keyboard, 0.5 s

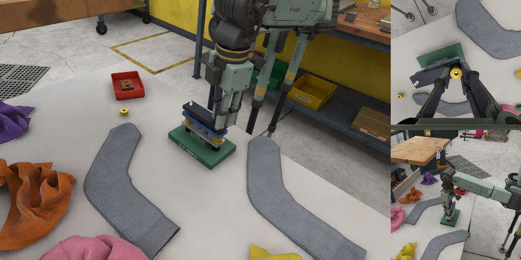R 85 352 456, 0 100 0, 45 0 -89, 22. Base. Camera 480, 5 66 75, 100 -7 0

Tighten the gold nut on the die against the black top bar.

> e28 x8
